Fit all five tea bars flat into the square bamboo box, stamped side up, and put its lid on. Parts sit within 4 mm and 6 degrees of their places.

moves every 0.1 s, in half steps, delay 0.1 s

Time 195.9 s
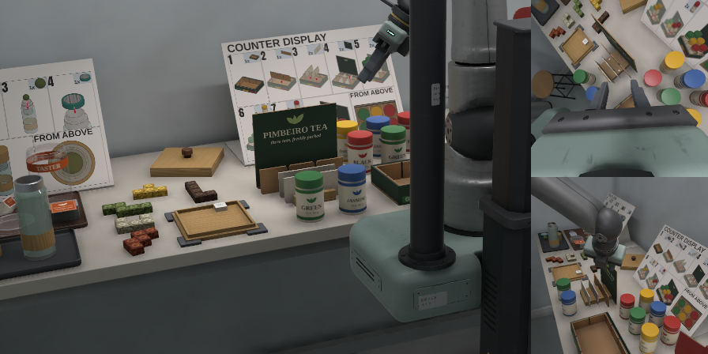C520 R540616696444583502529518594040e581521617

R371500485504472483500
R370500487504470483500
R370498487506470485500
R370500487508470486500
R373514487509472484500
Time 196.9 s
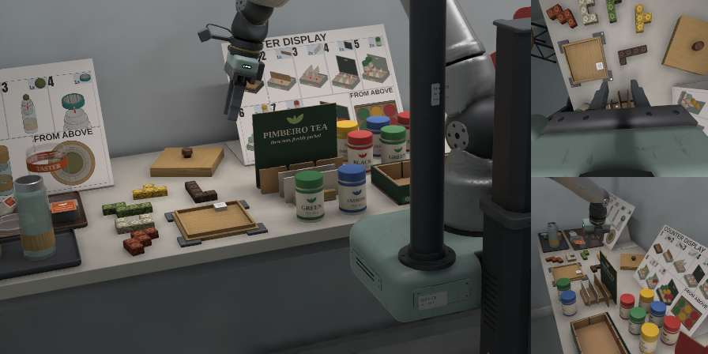C520 R471634689473596491478503598040e552535642

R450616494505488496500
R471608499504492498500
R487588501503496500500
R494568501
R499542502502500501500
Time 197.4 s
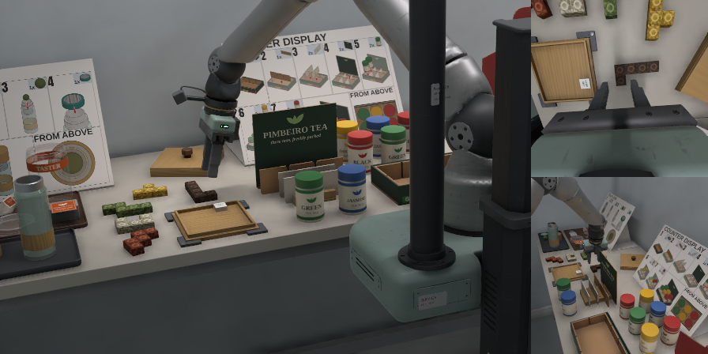C520 R460662688477597492470501595040e534550651

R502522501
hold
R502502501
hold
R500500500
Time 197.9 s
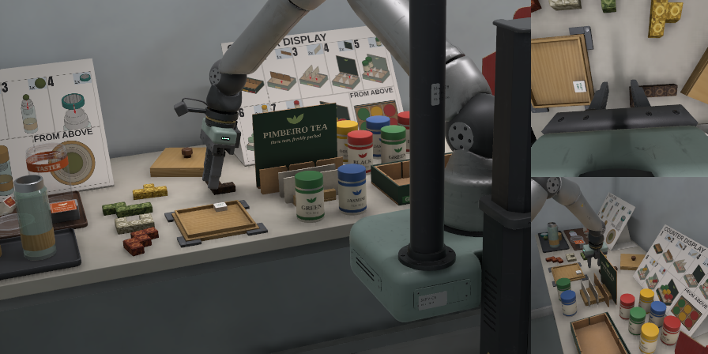C520 R460666688477597493470500595040e533552653

hold
hold
R511500512503500492500
R522500525504500483500e491506499
R529502535506500477500
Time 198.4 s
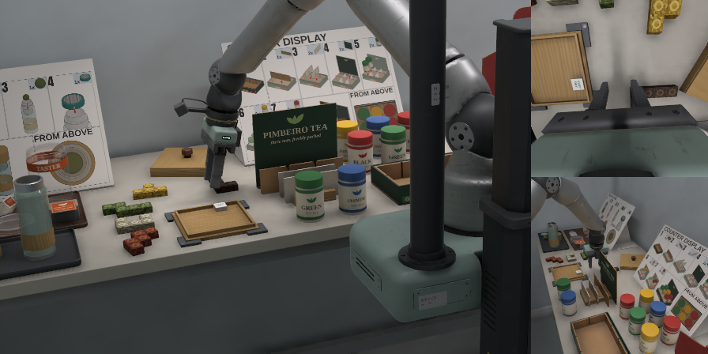C520 R462666690481598494470500595040e532553653

R533504540507502476500
R529506535507502480500
R522508528506500485500
R513506516502500490500
R505504506502500494500
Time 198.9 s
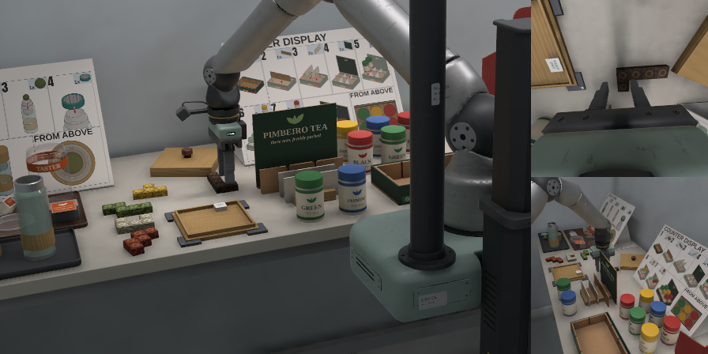C520 R469668698498600499471500596040e527556652

R505502503
R502502501
hold
hold
hold
R503502502500502500500
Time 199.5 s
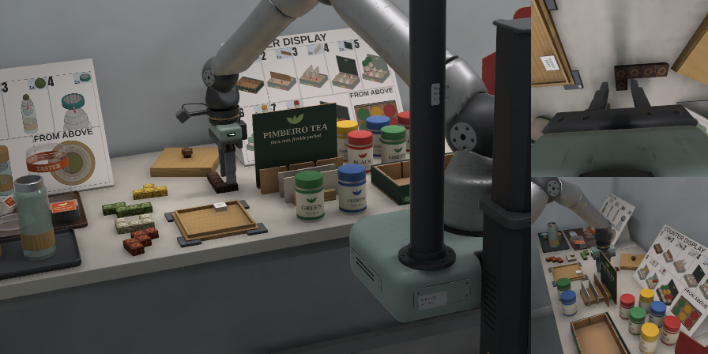C520 R469668699500600500471500596040e526557652

R505502506
R507504507500502500500
R505504506500502500500
R503510502
R502516501
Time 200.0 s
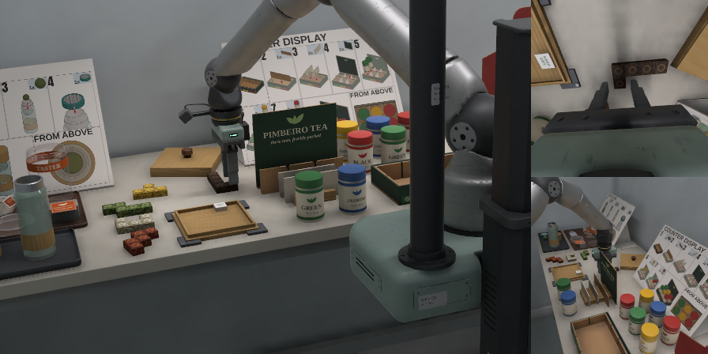C520 R471669701500600500472500596040e527557653

R500516500
R499512502
R500508500
R500504500500500500476
hold
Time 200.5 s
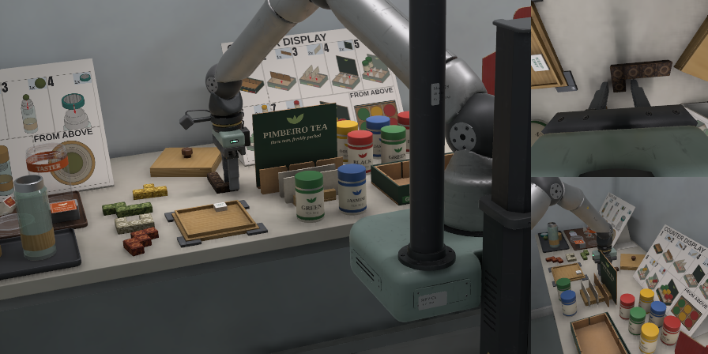C520 R471672701500600500472500596040e526559654

hold
hold
R500498500
R500490500
R498480496500500500490
R485466480
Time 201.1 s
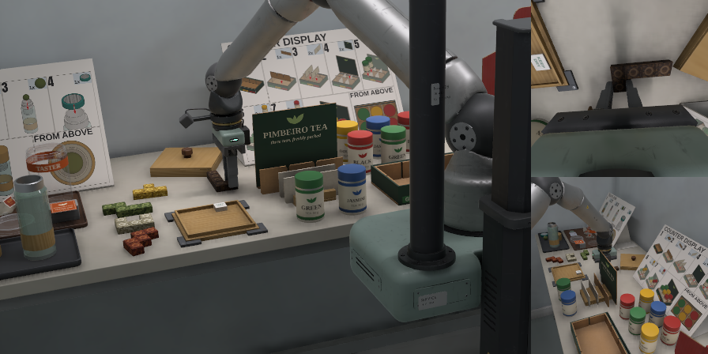C520 R471671701500600500472500596023e526559654

R471456458
R454462429
R445476408
R449488396
R464496392500498500500
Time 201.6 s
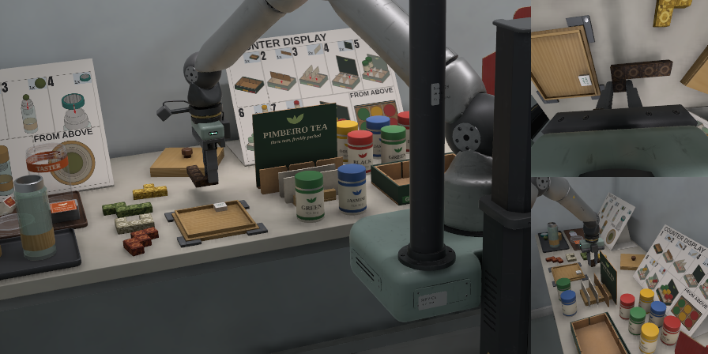C520 R460662683500600500472500596023e524553644

R479498390
R495500389
R509500394
R520500402e516470460
R522504420
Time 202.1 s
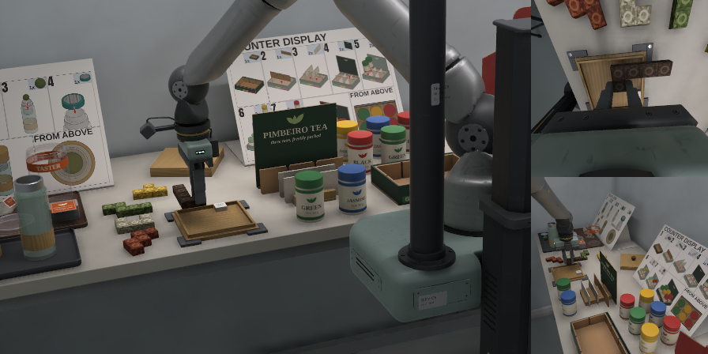C520 R458662653500600501471500596023e522546629

R518510439
R511516459497498500500
R509518477
R505516489500500500500
R502512494
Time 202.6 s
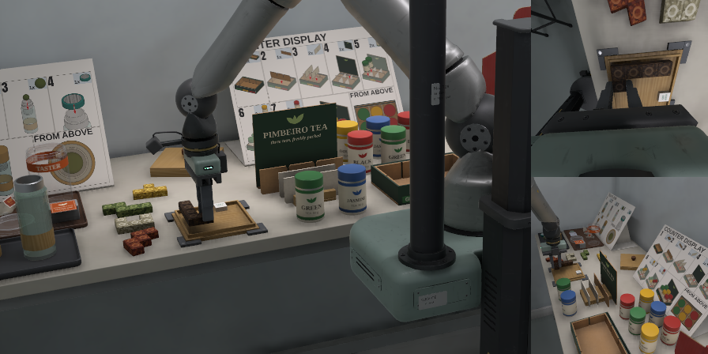C520 R462666641500600499471501596023e524543623

R500506500
R499504502
hold
hold
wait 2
R500504503
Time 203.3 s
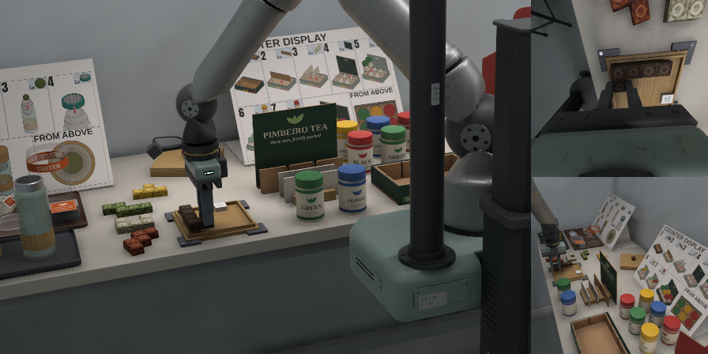C520 R462667640500600500471500596023e523544623

R502508504502500501500
R502510504
R501508498
R500510497
R500510497
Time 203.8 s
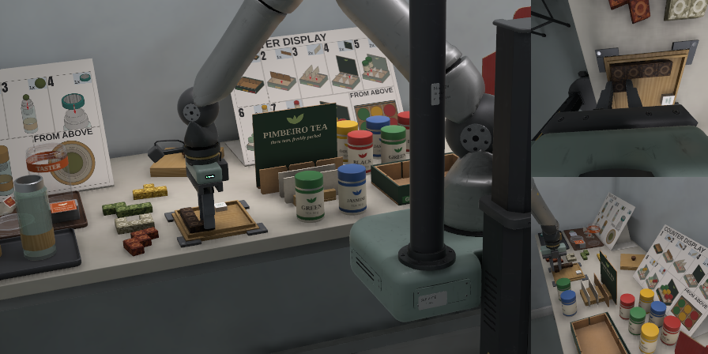C520 R462669641500600501471499596023e522545623

hold
hold
hold
R500500500500500500510
R500500500500500500509
hold
